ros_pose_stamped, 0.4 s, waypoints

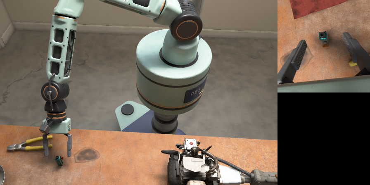R 46 -641 59, 46 -43 -78, -69 -73 0, 73. Camera 575 -708 911, -49 43 -76, 66 75 0
pose: {position: {x: 0.0457, y: -0.6410, z: 0.0594}, orientation: {x: 0.876, y: -0.349, z: 0.310, w: 0.125}}
gripper: {position: 0.0725}

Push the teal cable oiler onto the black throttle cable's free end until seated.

pose: {position: {x: 0.0684, y: -0.6618, z: 0.0201}, orientation: {x: 0.868, y: -0.366, z: 0.308, w: 0.130}}
gripper: {position: 0.0460}
